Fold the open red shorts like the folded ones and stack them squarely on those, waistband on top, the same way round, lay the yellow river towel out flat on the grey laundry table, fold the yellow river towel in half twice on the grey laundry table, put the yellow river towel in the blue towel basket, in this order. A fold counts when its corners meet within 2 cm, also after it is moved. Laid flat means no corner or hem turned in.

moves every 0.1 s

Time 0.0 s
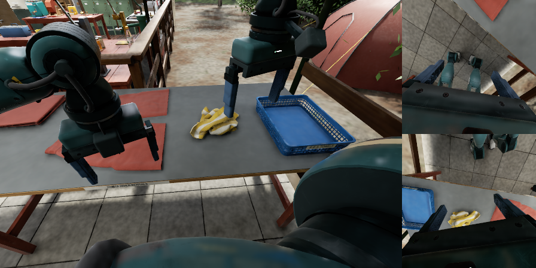C543 R523552323500600500410500456110e593497298 L456574302499600500589501545110e391536269 E472543

hold
L496501496e495495495
L489501489e487490487
L482502483e481492481
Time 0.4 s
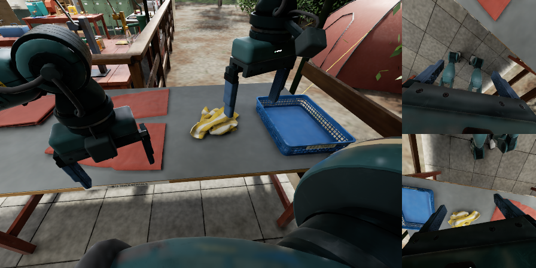C543 R523552323500600500410500456110e593497298 L454574300499600500589501545110e389533267 E472543

L478502480
L476503478
L474503475
L471504473
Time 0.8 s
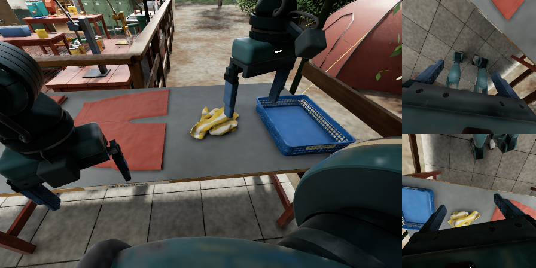C543 R523552323500600500410500456110e593497298 L442576290499600500589500545110e379534256 E472543

L468504471
L467504470
L466504468
L465504467e480503446
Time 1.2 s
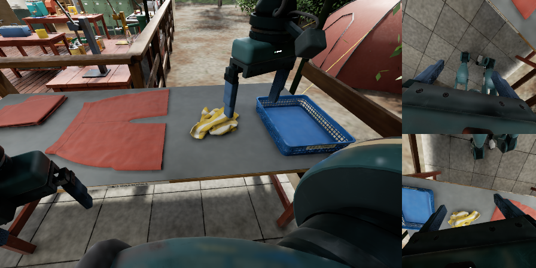C543 R523552323500600500410499456110e593497298 L428578277500600500589500545110e368538238 E472543

L464504467
L464504467
L465504467
L466504468
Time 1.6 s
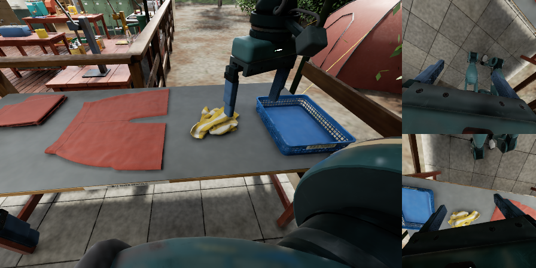C543 R523551323500600500410499456110e593497298 L413579263500600500589500545110e363539213 E472543

L467504469
L468504471500500500500
L470503473
L473503475
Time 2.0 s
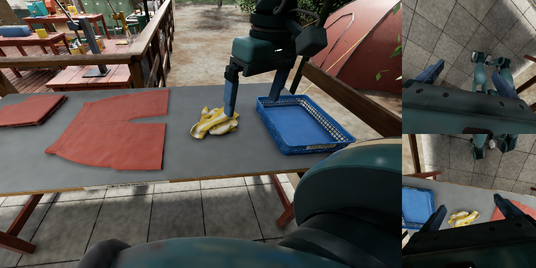C543 R523552323500600500410499456110e593497298 L401580252500600500589500545110e366541188 E472543

L475503477
L478503480
L481502482
L487501488
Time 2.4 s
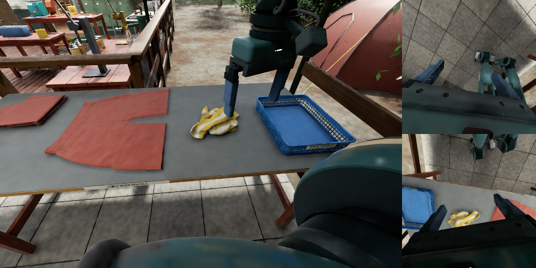C543 R523552323500600500410500456110e593497298 L391581243500600500589500545110e372540172 E472543

hold
hold
L500500500
hold
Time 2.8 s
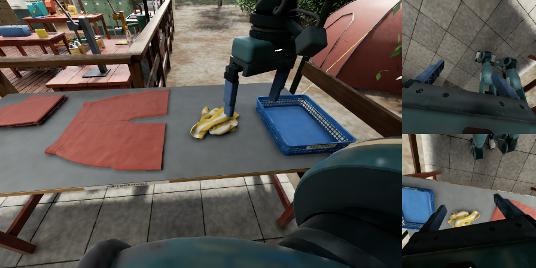C543 R523552323500600500410500456110e593497298 L390581242500600500589500545110e373540170 E472543

hold
B502502499
B504505496
B507510494
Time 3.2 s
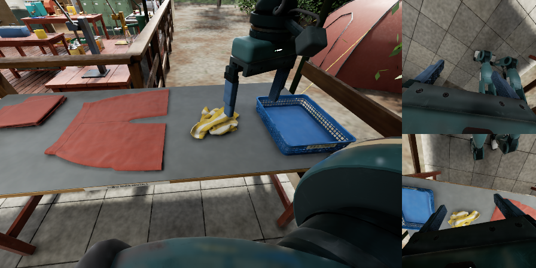C543 R523552323500600500410500456110e593497298 L389581242500600500589500545110e373540170 E472543

B510513492
B514517489
B517520487
B519523485
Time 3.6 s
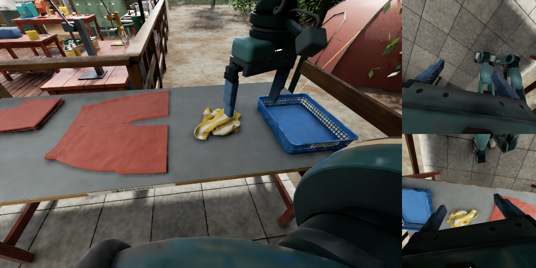C543 R523552323500600500410500456110e594497298 L390581242500600500589500545110e375540169 E472543

B521526483
B523529481
B525531480
B527533478
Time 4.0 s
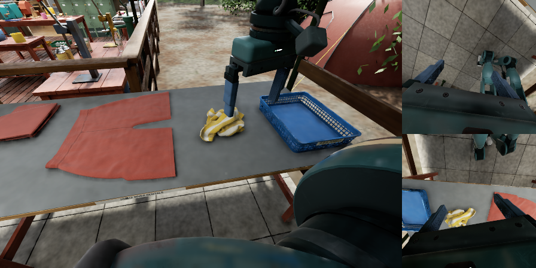C543 R523552323500600500410500456110e595497299 L390581242500600500589500545110e376540169 E472543

B529535477
B530536476
B531537475
B532538475
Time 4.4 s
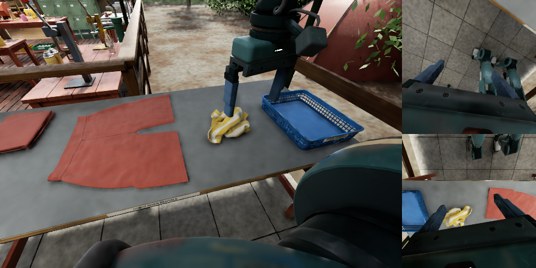C543 R523552323500600500410500456110e595497299 L390581242500600500589500545110e376540169 E472543

B532539475
B532539474
B532539474
B532538475
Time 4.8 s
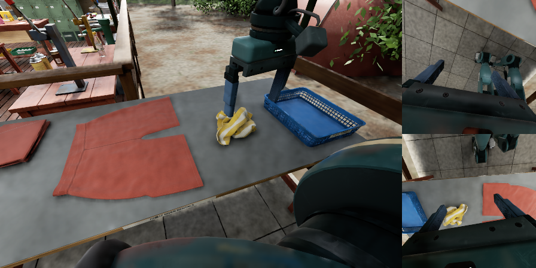C543 R523552323500600500410500456110e595497299 L390581242500600500589500545110e376540169 E472543

B531537476
B529536476
B528534477
B527532479
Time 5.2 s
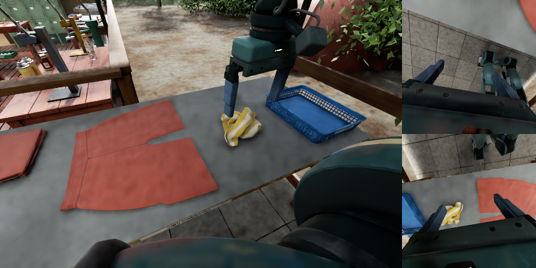C543 R523551323500600500410500456110e593497298 L390581242500600500589500545110e373540170 E472543

B525530481
B522528482
B520525483
B518522485
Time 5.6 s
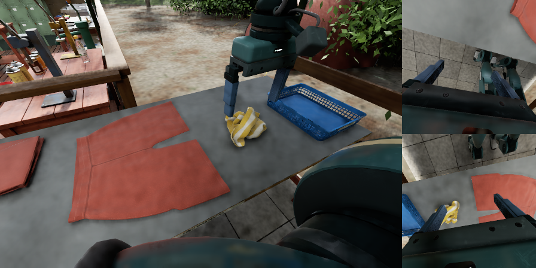C543 R523551323500600500410500456110e594497298 L390581242500600500589500545110e375540169 E472543

B515518488
B512515491
B509512493
B506508495
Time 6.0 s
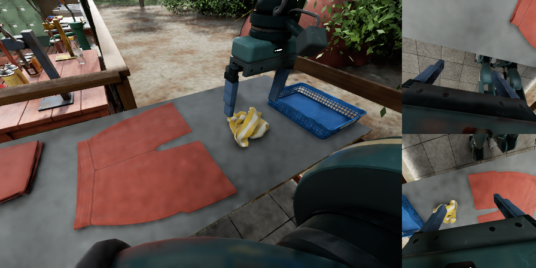C543 R523552323500600500410500456110e593497298 L390581242500600500589500545110e373540170 E472543

B503504497
hold
hold
hold
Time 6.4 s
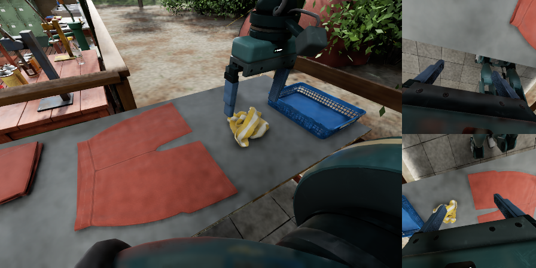C543 R523552323500600500410500456110e593497298 L390581242500600500589500545110e373540170 E472543

hold
E502500
E518500
E547499
E582498
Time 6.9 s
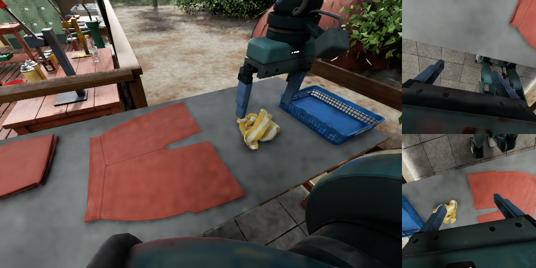C543 R532552320500600500406500465110e600497287 L391581253500600500594500535110e367540183 E478543

E610497
E623497
E617498
E594498
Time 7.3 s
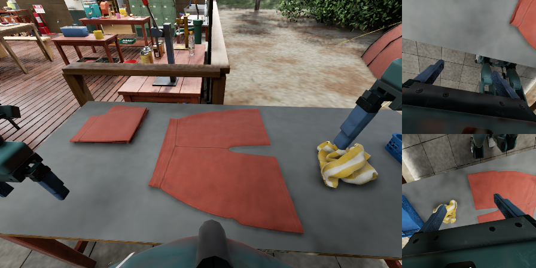C543 R567552295500600500400500508110e614497237 L411582294500600500600500492110e359540241 E503542

E559499
hold
hold
hold
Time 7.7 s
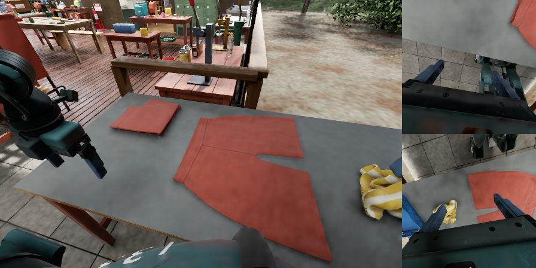C542 R578552279500600500404500528110e613497212 L426582310500600500596500472110e364541268 E515542

hold
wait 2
L498503508502500500500
L496506516503500499500
L494509521504500499500
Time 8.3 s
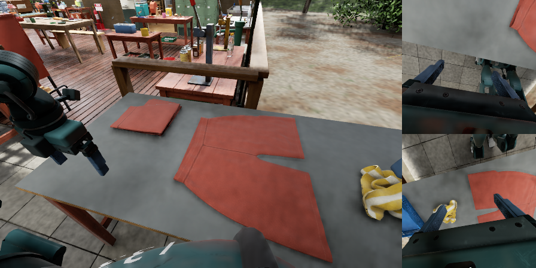C542 R578552279500600500404500528110e613497212 L425583313500600502596500472110e365541269 E515542

L494510523505500498500
L494510526506500498500
L493511528507500498500
L492512531507500498500
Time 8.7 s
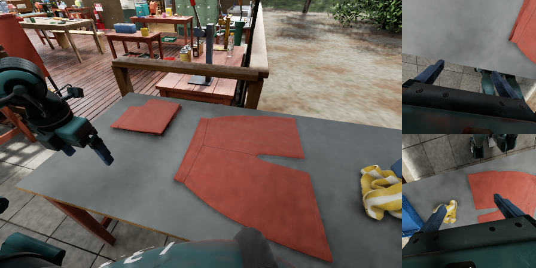C542 R578552279500600500404500528110e613497212 L422587324503599510596500472110e365541269 E515542

L491513533507500498500
L491513535508500498500
L491514536508499498500
L491514537509499498500
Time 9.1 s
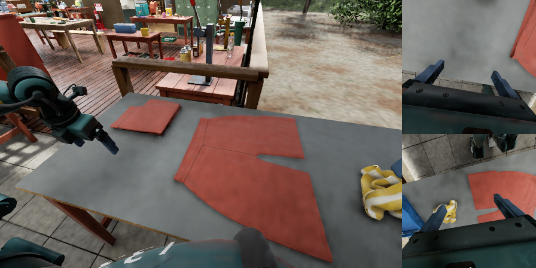C542 R578552279500600500404500528110e613497212 L419593338506598520596500472110e365541271 E515542

L490515538509500498500
L490515539509500498500
L490515540509500498500
L490515539509500497500
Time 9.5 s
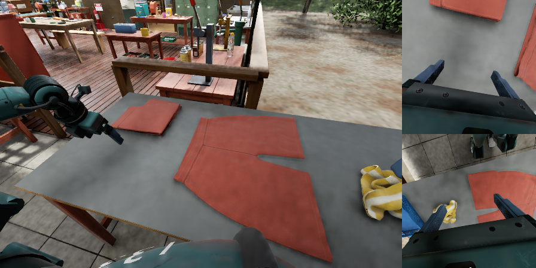C542 R578552279500600500404500528110e613497212 L415600355509594532596500472110e367542276 E515542

L490515538509500497500
L490514538509499498500
L490513537509499498500
L491513536508500498500
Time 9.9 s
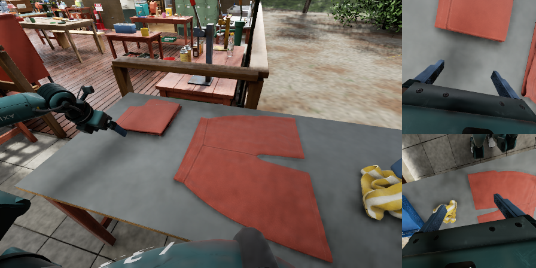C542 R578552279500600500404500528110e613497212 L411605369512590542596500472110e369545282 E515542

L491513534508500498500
L492512532507500498500
L492510529507499498500
L493509527506499498500e507504513
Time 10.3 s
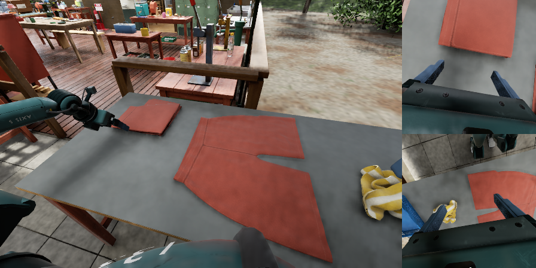C542 R578552279500600500404500528110e613497212 L407611385515584553596500472110e372548288 E515542

L494509524506500499500e507503512
L495506520505500499500
L497506515503500499500e506498511
L497504511503500499500e505491511
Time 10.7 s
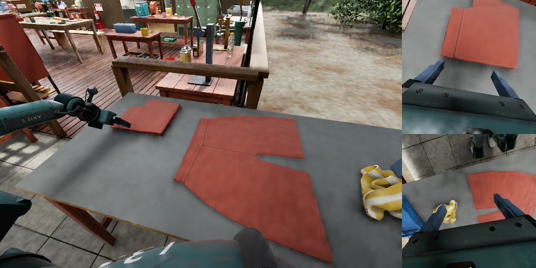C542 R578552279500600500404500528110e613497212 L405615393517580558596500472110e375549293 E515542

hold
L499500501
hold
hold
hold
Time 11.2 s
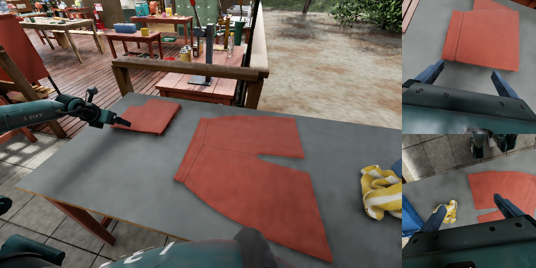C542 R578552279500600500404500528110e613497212 L405615395517579559596500472110e376547294 E515542

R502501499500502500500
R506503498500505500500
R512505497501510500500
R516507495501514500500
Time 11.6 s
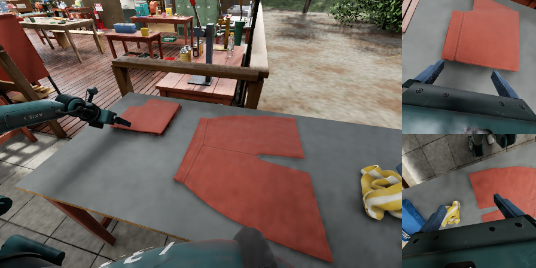C542 R582553278500600501408499538110e614499210 L405615395517579559596500472110e376547294 E515542

R520510493501518500500
R522514492500521500500e508516484
R523518490500524501500e508519483
R522521489500526502500
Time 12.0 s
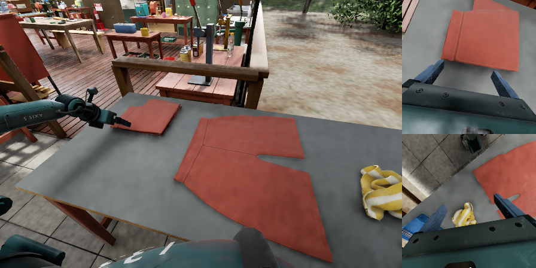C542 R591560274499600502425498566110e617507204 L405615395517579559596500472110e376547294 E515542

R520525489500528502500
R516529490499528502500
R511532492498528502500e510535492
R506535494497527503500e510538495
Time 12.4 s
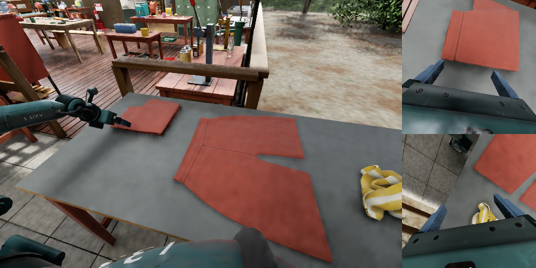C542 R597572270495600501457497590110e622521198 L405615395517579559596500472110e376547294 E515542

R500536496497526503500e509540500
R494536499497525502500e508540506
R489535503497523501500e507538512
R484533505497520501500e505538515
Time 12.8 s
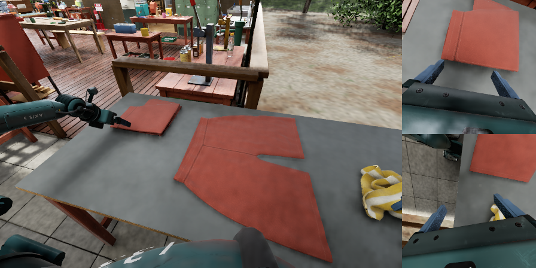C542 R594587271492600499491500600110e625538200 L405615395517579559596500472110e376547294 E515542

R481530507497518500500e504535520 Le499500500
R478527509498515499500e503529523
R477522511499513498500e501524527
R477520509499512497500e500522526
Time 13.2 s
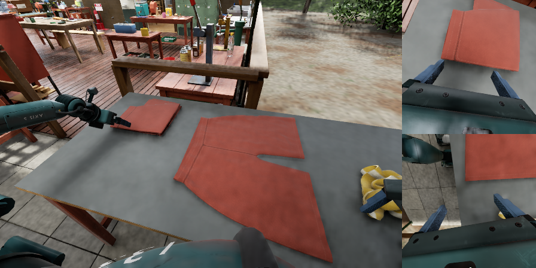C542 R586597274493600498511502599110e627551210 L405615395517579559596500472110e376547294 E515542

R479516508500510497500e498518525
R481512508500508497500e499512523
R483510507500506497500e498508523
R486507506501505497500
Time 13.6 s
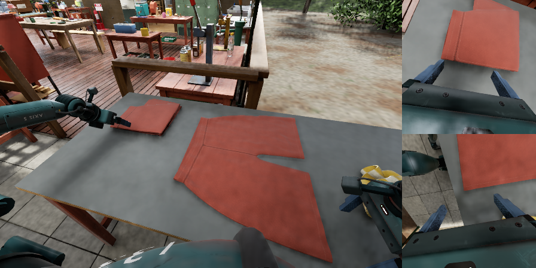C543 R577603278498600499524502597110e626557220 L405615395517579559596500472110e376547294 E515542

R489505504501504498500
R493503503501503498500e499504509 L500500500
R496502502e500501505
Re500499502
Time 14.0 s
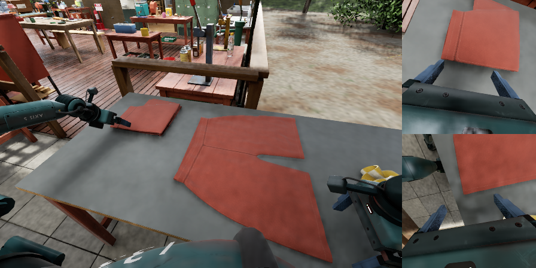C542 R574604279500600500527500596110e626559225 L405615395517579559596500472110e376547294 E515542

hold
hold
hold
R500501500500500500460 L506497495498497499460
R500503500500500500460 L512495489496495498460
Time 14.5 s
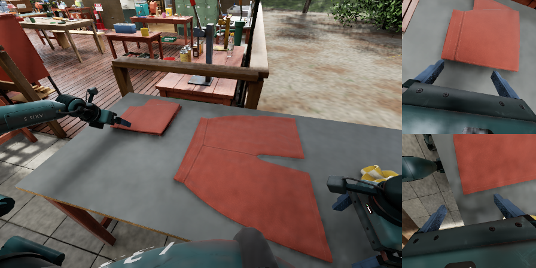C543 R574605279500600500527500596108e626559225 L406615394517579559597499474109e376547294 E515542

R500504500500500500460 L515493486496493498460
R500504500500500500460 L516493484495492498460
R500503500500500500461 L518493483494491497460
R500504500 L520493482494491497500
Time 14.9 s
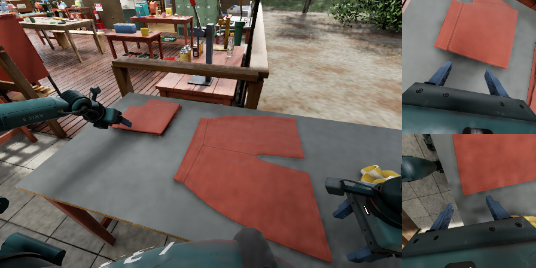C542 R574606279500600500527500596072e626560225 L412612387513583555599494485073e374546292 E515542

R500505500 L521494481493491497500
R500505500 L523494480493490497500
R500505500 L524494479493489496500
R500505500 L525494478492488496500
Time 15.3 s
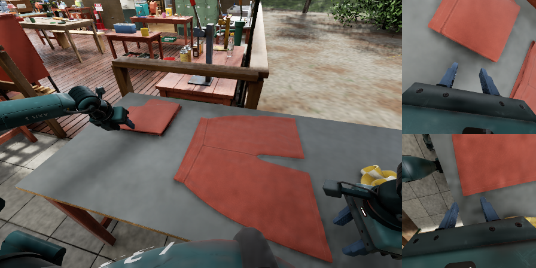C542 R574608279500600500527500596051e626560225 L420610380509587549600490499051e375545292 E515542

R500505500 L525496478491488496500
R500505500 L526497478491488496500
R500506500 L527497478491487496500
R500506499 L528497478491486496500e508496513
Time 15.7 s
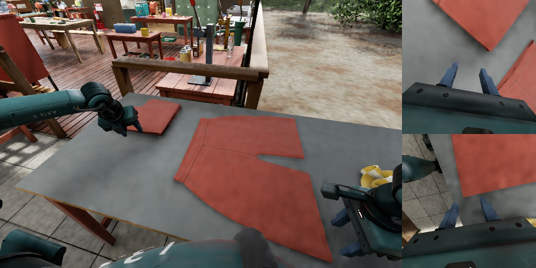C542 R574610279500600500528500596051e625561224 L431608370506592540597486518051e377545296 E515542

R500506499 L527498478491486496500e509496513
R500506500 L527499479491486495500e510496514
R500506500 L527500480491486495500e511499513
R500506500 L527500481491486496500
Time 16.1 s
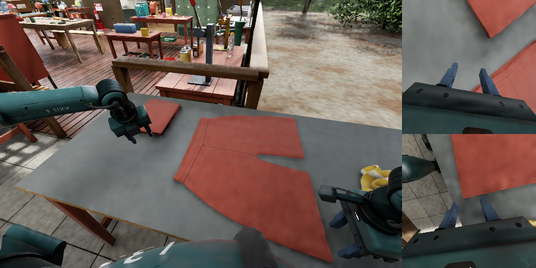C542 R574613279500600500528500596051e625561224 L444606360505596528589483543051e381543301 E515542

R500506500 L526501481491486496500
R500506500 L526501483492485497500
R500506500 L525503484494485498500
R500506500 L524505485495485499500
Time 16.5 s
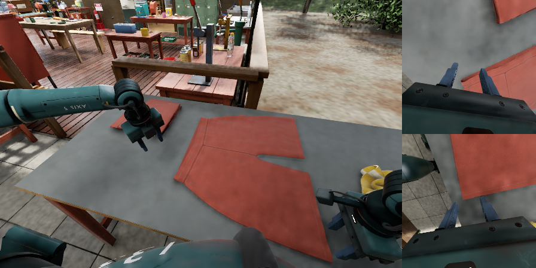C542 R574615279500600500528500596051e625562224 L453607353504598518578486561051e387544308 E515542

R500506500 L522507486495484499500
R500506500 L521509487495484500500
R500506500 L521511488495485500500
R500505500 L520511489495486499500
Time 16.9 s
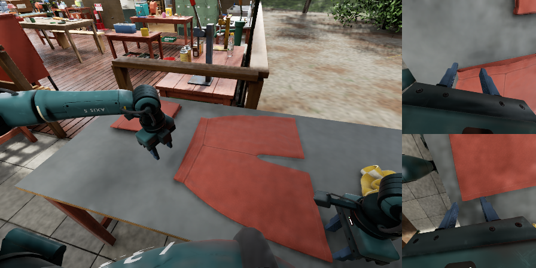C542 R574618279500600500528500596051e625563224 L463610347501599512562490578051e394545314 E515542

R500505500 L519512490495487499500
R500504500 L517512491496488499500
R500504500 L516512492497488500500
R500504500 L515512492497489500500
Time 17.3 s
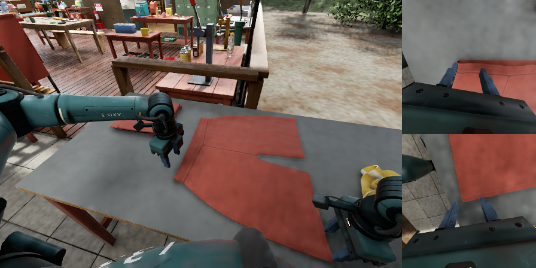C542 R574620279500600500528500596051e625564223 L471616343500600506544495590051e401548318 E515542

R500504500 L514511493497490500500e512503507
R500504500 L512511494497490499500
R500504500 L511510496497491499500
R500503500 L509509496497493500500
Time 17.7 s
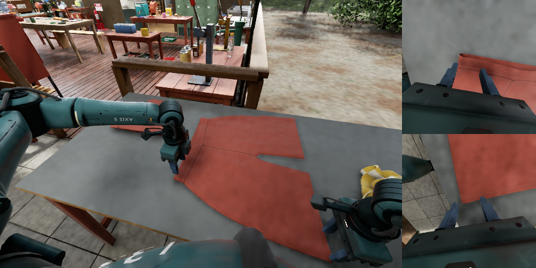C542 R574622279500600500528500596051e625564223 L477621340500600501531499595051e406551320 E515542

L505505498
L502501499500499500500
L500500499
hold
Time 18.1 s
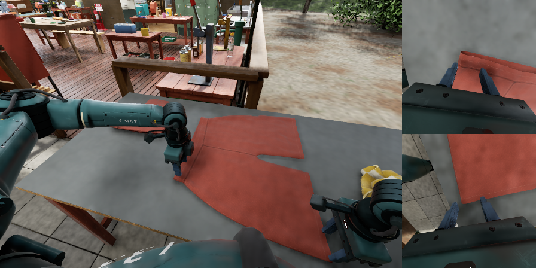C542 R574622279500600500528500596051e625564223 L478622339500600500527500596051e407551321 E515542

R500501500
R500503498501500500500 L499503499
R500506497 L498507498
R501509496501500500500 L497510497501500499500
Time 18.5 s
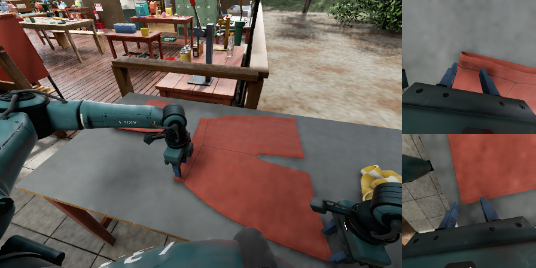C542 R574623279500600501528499596051e625564222 L478623339500600500527500596051e407552320 E515542

R502511495502500500500 L497511497502500499500
R502512495502499499500 L497511496502500499500
R501512495502499499500 L498511497502500499500
R500511496 L498511497
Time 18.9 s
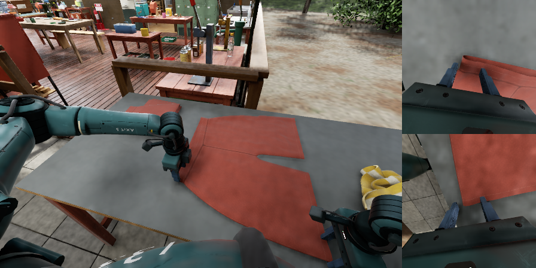C542 R575628277501600503527497596051e625564220 L476628337501600503528497596051e405554319 E515542

R501508497501500500500 L498509497501500500500
R501504498
hold
R500500500
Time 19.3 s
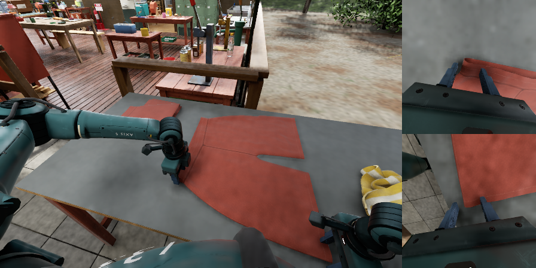C542 R575630276501600504527496596051e625564218 L476630337501600504528496596051e405555319 E515542

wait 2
R500501500 L500502500
R500502500 L500503500
R500503500 L500504500
R500503500 L500503500
